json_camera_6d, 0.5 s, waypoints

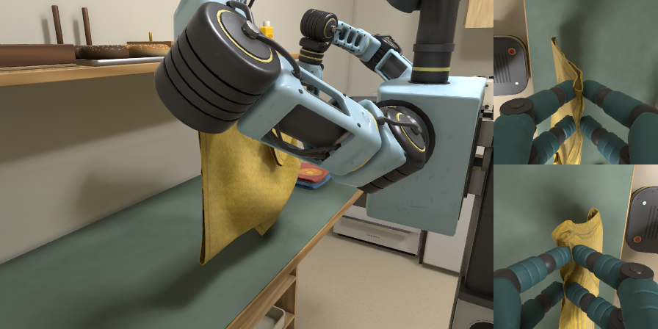R 130 -135 974, -19 89 42, 83 37 -42, 0, tips 18 -11 129, 19 4 131, -19 -3 128, -19 -17 129. L -63 -104 660, -19 89 42, -83 -38 42, 0, tips 19 11 131, 19 -4 132, -19 -5 132, -19 10 132. Base. Camera 1315, -1 -95 -32
{"right": {"position": [0.130, -0.135, 0.974], "rotation": [0.528, -0.270, 0.805, 0.828, 0.374, -0.418], "gripper": 0.000, "thumb": [0.018, -0.011, 0.129], "index": [0.019, 0.004, 0.131], "middle": [-0.019, -0.003, 0.128], "ring": [-0.019, -0.017, 0.129]}, "left": {"position": [-0.063, -0.104, 0.660], "rotation": [-0.533, 0.268, -0.803, -0.825, -0.376, 0.422], "gripper": 0.000, "thumb": [0.019, 0.011, 0.131], "index": [0.019, -0.004, 0.132], "middle": [-0.019, -0.005, 0.132], "ring": [-0.019, 0.010, 0.132]}, "base": [0.000, 0.000, 0.000]}

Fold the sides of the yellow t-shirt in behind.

{"right": {"position": [0.141, -0.159, 0.959], "rotation": [0.529, -0.270, 0.805, 0.827, 0.375, -0.418], "gripper": 0.000, "thumb": [0.019, 0.013, 0.115], "index": [0.019, -0.034, 0.101], "middle": [-0.019, -0.032, 0.102], "ring": [-0.019, 0.017, 0.109]}, "left": {"position": [-0.053, -0.128, 0.645], "rotation": [-0.533, 0.265, -0.804, -0.824, -0.379, 0.421], "gripper": 0.000, "thumb": [0.019, -0.018, 0.114], "index": [0.019, 0.036, 0.098], "middle": [-0.019, 0.033, 0.100], "ring": [-0.019, -0.030, 0.101]}, "base": [0.000, 0.000, 0.000]}
